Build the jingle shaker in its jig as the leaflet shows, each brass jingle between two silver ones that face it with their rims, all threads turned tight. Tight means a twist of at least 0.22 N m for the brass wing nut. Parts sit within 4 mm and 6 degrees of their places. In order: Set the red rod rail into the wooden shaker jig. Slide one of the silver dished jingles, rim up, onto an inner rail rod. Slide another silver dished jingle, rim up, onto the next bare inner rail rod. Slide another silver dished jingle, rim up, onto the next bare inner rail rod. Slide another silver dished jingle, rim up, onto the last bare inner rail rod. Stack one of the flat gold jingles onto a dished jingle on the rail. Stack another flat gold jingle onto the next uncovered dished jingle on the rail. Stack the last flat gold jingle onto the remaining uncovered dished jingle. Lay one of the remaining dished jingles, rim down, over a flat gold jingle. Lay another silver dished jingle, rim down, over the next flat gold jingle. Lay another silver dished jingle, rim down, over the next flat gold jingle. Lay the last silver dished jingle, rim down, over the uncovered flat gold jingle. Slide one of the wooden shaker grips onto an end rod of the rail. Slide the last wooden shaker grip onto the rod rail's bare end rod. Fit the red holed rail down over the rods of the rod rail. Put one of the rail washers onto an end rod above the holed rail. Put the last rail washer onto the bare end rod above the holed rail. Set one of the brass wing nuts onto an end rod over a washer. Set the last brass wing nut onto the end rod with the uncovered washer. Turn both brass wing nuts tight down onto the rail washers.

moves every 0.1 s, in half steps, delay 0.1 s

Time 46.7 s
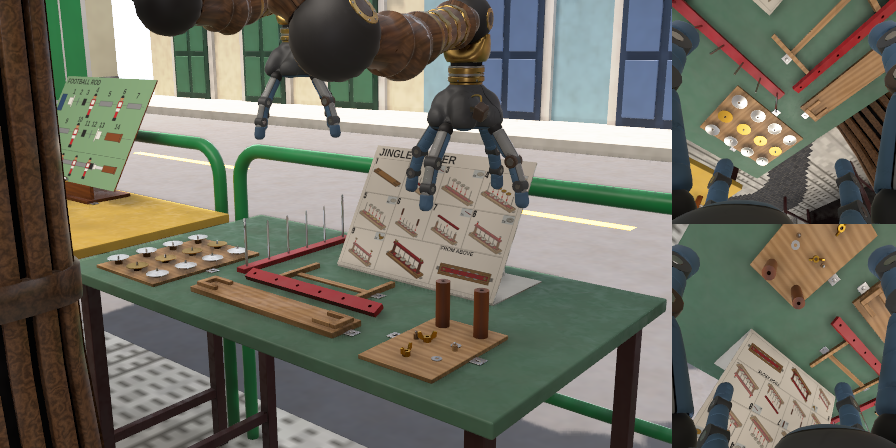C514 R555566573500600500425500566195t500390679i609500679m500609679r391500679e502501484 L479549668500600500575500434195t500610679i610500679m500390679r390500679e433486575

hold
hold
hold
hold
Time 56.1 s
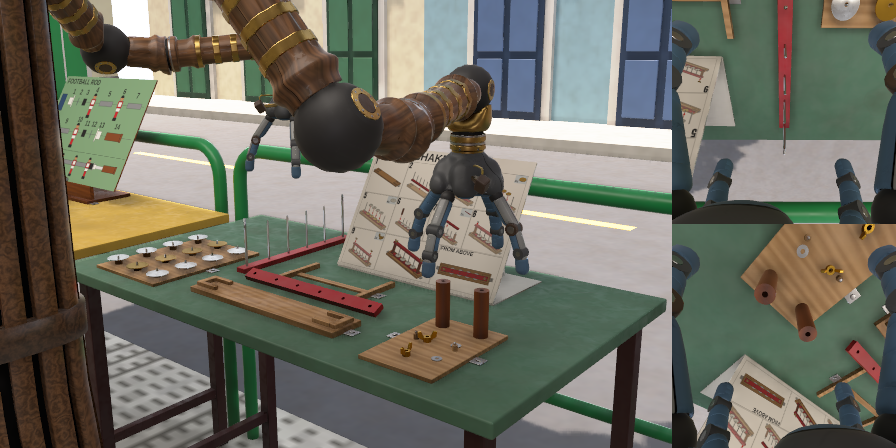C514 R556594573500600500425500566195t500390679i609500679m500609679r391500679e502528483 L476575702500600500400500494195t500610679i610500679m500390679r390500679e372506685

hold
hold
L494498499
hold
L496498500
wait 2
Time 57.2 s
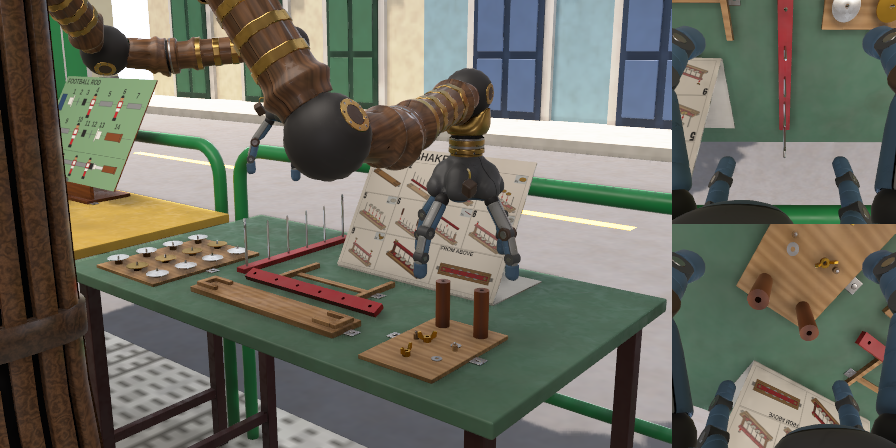C514 R556596573499600500441499580185t500397679i602500679m500602679r398500679e499531485 L475577702500600500400500494185t500602679i602500679m500398679r398500679e372507684

R487516502498554499500t500507500i489500500m500489500r511500500 L497516501t500494500i489500500m500511500r511500500
R487518502501552498500t500505500i489500500m500489500r511500500 L498516499t500495500i489500500m500511500r511500500
R490516501501550498500t500505500i489500500m500489500r511500500 L498516499t500494500i489500500m500511500r511500500
R491512500498544499500t500506500i489500500m500489500r511500500 L497518498t500493500i489500500m500511500r511500500
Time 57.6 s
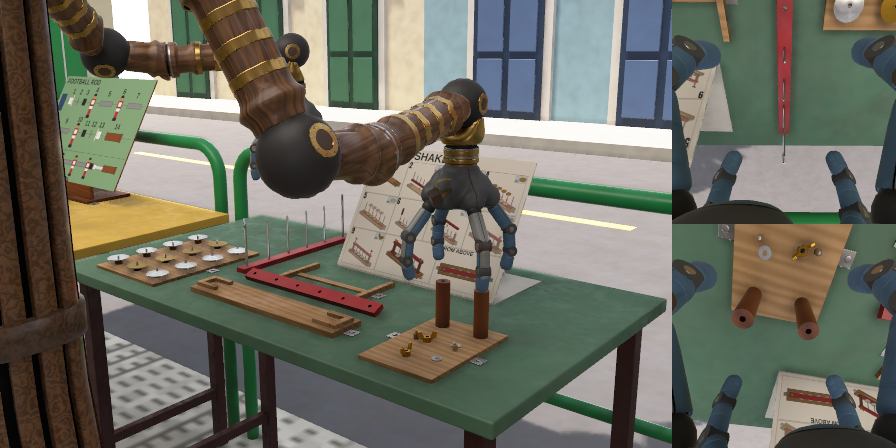C514 R554601573500600501478499598161t500407679i588500679m500588679r412500679e490537491 L475581702500600500400500494161t500593679i588500679m500412679r412500679e372508683

R493506500498526499500t500508500i489500500m500489500r511500500 L497522498t500492500i489500500m500511500r511500500
R496502500t500508500i489500500m500489500r511500500 L498524499t500492500i489500500m500511500r511500500
Rt500509500i489500500m500489500r511500500 L498524499t500491500i488500500m500512500r512500500
R498498499500500500500t500509500i489500500m500489500r511500500 L498524499t500491500i488500500m500512500r512500500
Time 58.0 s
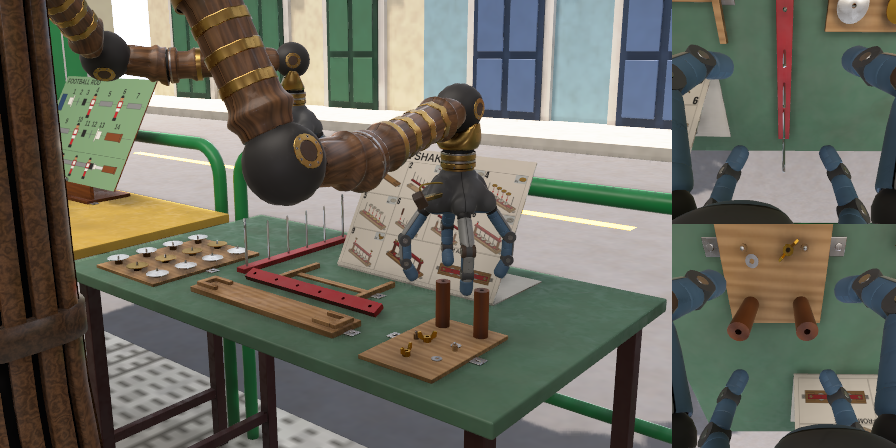C514 R553602574500600500494500600138t500417679i575500679m500575679r425500679e485540494 L475586702500600500400500494138t500583679i574500679m500426679r426500679e373510682

Rt500509500i488500500m500488500r512500500 L497526498t500491500i488500500m500512500r512500500
R497498498t500509500i488500500m500488500r512500500 L497524498t500491500i488500500m500512500r512500500e508500498
Rt500509500i488500500m500488500r512500500 L498522499t500490500i488500500m500512500r512500500
Rt500511500i487500500m500487500r513500500 L497518501t500488500i488500500m500512500r512500500
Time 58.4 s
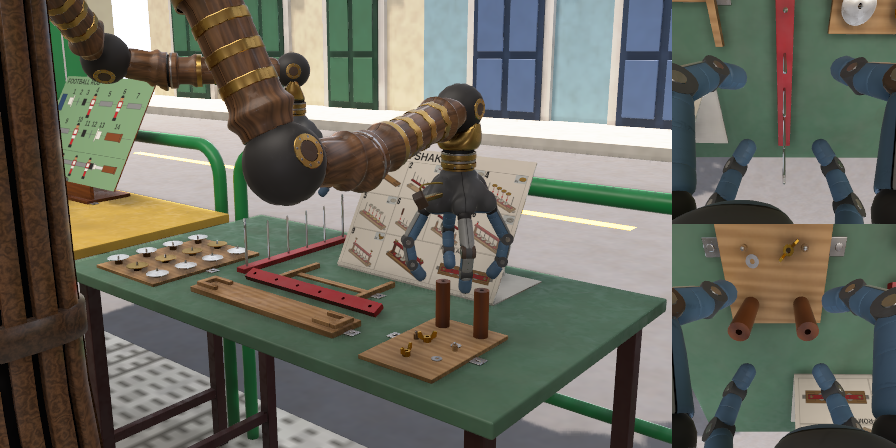C514 R553602573500600500495500600112t500429679i561500679m500561679r439500679e485540494 L475592702500600500400500494111t500571679i560500679m500440679r440500679e373511680

Rt500512500i487500500m500487500r513500500 L497516498t500488500i487500500m500513500r513500500
Rt500512500i487500500m500487500r513500500 L497512498t500488500i487500500m500513500r513500500
Rt500513500i487500500m500487500r513500500 L498512499500502500500t500487500i493500500m500507500r507500500
Rt500513499i487500499m500487499r513500499 L497512501t500487500i494500500m500506500r506500500
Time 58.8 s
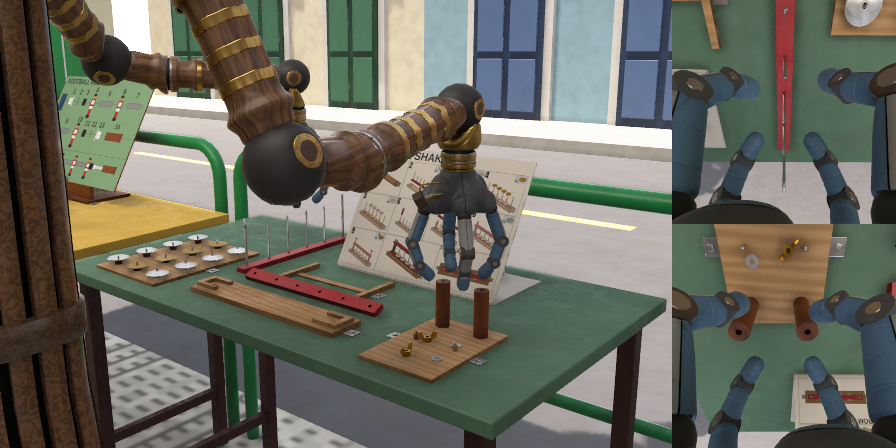C514 R553602573500600500495500600082t500444679i545500679m500545679r455500679e485540494 L475596702500600500400500494080t500555679i545500679m500455679r455500679e374512679

Rt500513499i487500499m500487499r513500499 L497512501t500487500i496500500m500504500r504500500
Rt500513500i494500500m500494500r506500500 L498510499t500496499i492500498m500508498r508500498
Rt500511500i495500500m500495500r505500500 L498506499t500488495i479500492m500521492r521500492
Rt500512500i497500500m500497500r503500500 Lt500496499i496500499m500504499r504500499
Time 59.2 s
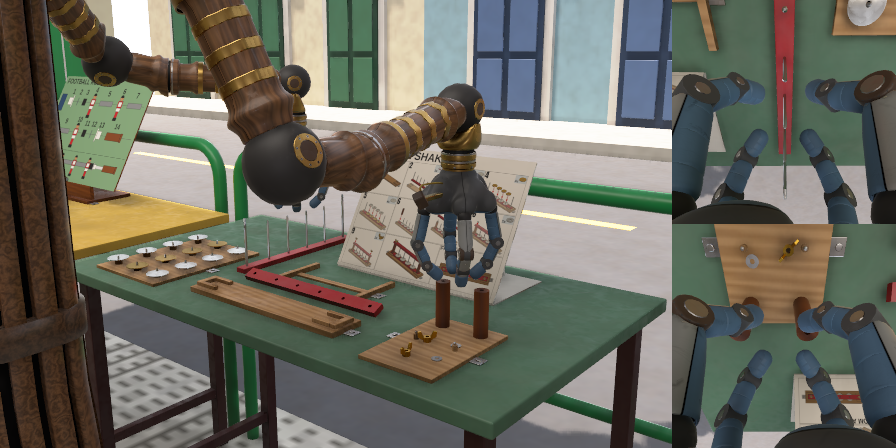C514 R553602573500600500494500600052t500461679i533500679m500533679r467500679e485540494 L475598702500600500400500495060t500543679i537500678m500463678r463500678e374513679

Rt500506497i487500495m500487495r513500495 Lt500490497i491500496m500509496r509500496
Rt500501500i499500500m500499500r501500500 Lt500503503i511500504m500489504r489500504
Rt500502500i497500499m500497499r503500499 Lt500504502i510500503m500490503r490500503
Rt500512495i486500493m500486493r514500493
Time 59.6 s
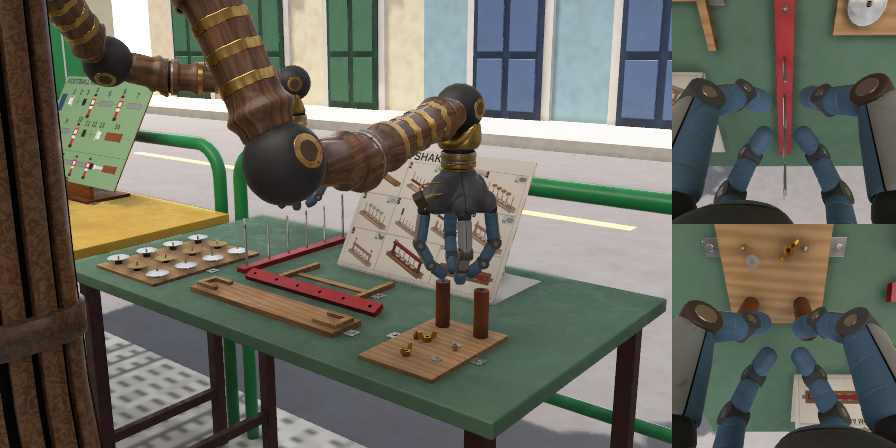C514 R553602573500600500494500600039t500468678i526500677m500526677r474500677e485540494 L475599702500600500400500495050t500536678i533500677m500467677r467500677e374513679

Rt500500501i503500501m500503501r497500501
R497496498t500498502i507500503m500507503r493500503
hold
hold
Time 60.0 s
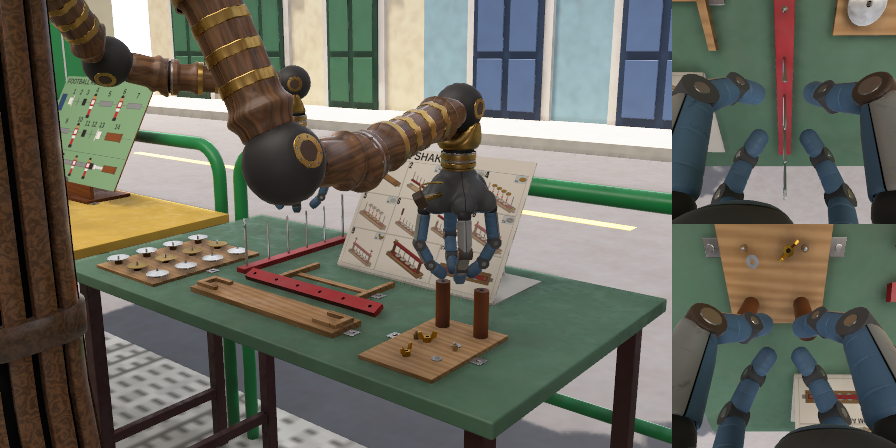C514 R553602573500600500494500600037t500471678i527500678m500527678r473500678e485540494 L475599702500600500400500495059t500540679i539500678m500461678r461500678e374513679

hold
L496528500
L496560500
L497582498
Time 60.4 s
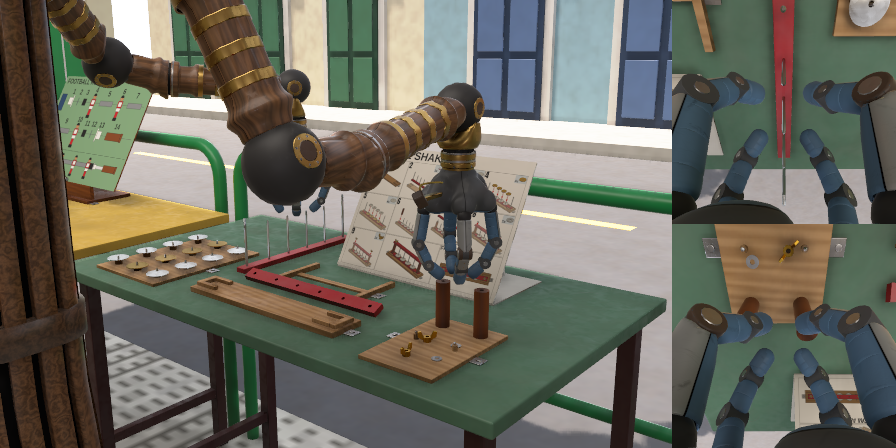C514 R553602573500600500494500600039t500470679i529500679m500529679r471500679e485540494 L475603702500600500400500495059t500540679i539500678m500461678r461500678e375513678

L497590498e529514477
L496586500e530510480
L498572499e531510478
L497550498e525506484
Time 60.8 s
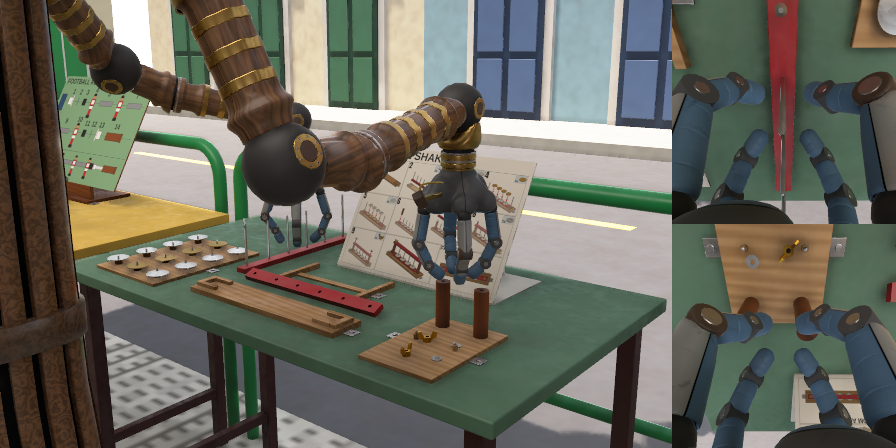C514 R553602573500600500494500600039t500470679i529500679m500529679r471500679e485540494 L475622703499600499400499495060t500540679i539500678m500461678r461500678e380516673

L497530498
L498512499
hold
hold
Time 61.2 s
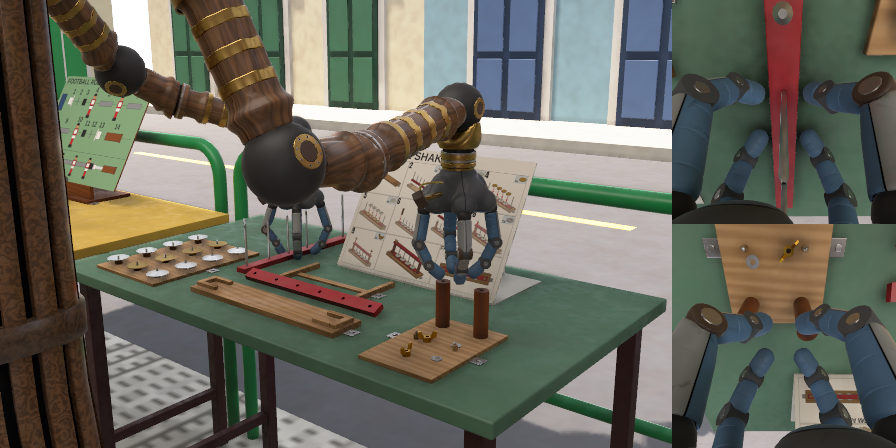C514 R553602573500600500494500600039t500470679i529500679m500529679r471500679e485540494 L475628702500600500400500495059t500540679i539500678m500461678r461500678e383518671

Lm500499501
Lt500498501i498500501m500501501r501500501
Lt500492500i493500500m500507500r507500500
L496502500t500488500i488500500m500511500r511500500
Lt500488500i488500500m500512500r512500500
Lt500498499i497500499m500503499r503500499
